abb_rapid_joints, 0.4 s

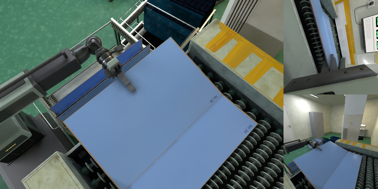R joints -86 160 -75 -87 -1, 340 677 930, 96 -1 -27, 27 0 96, 2. Torso joints 498. Camera 663 463 1737, -31 26 -91, 68 73 -2
MoveAbsJ [-86.4,160.4,-74.6,-87.1,-0.9], vmax, fine, tool0;
g_MoveTo 1.5;
Set_torso [498.0];

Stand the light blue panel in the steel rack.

MoveAbsJ [-86.4,160.0,-74.4,-87.2,-1.0], vmax, fine, tool0;
g_MoveTo 0.0;
Set_torso [532.9];
